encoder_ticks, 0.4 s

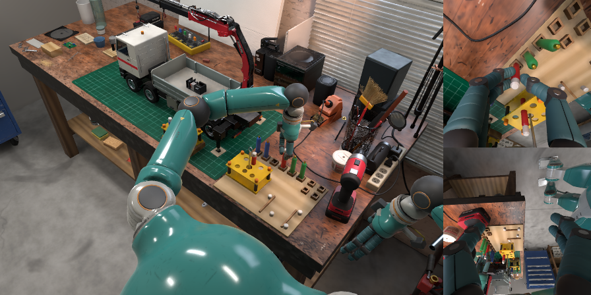R joints 118 100 -62 134 124 -78 -108, 360 -191 989, 4 33 -94, -99 12 0, 110, tips 0 -64 146, 12 63 147, -12 63 147. L joints 117 51 -72 78 -84 96 -92, 594 122 905, 0 0 -100, -83 -57 0, 7, tips 0 13 146, 12 -11 147, -12 -13 147. Torso joints 366. Base. Camera -227 -184 1735, 60 41 -69, 57 -82 0
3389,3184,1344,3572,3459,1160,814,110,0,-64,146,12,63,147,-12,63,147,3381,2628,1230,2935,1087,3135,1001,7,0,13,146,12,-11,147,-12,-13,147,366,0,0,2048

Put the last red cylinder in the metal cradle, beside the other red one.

3387,3184,1342,3573,3457,1162,814,110,0,-64,146,12,63,147,-12,63,147,3427,2627,1243,2905,1113,3184,989,0,0,8,144,12,-8,147,-12,-9,146,368,0,0,2048
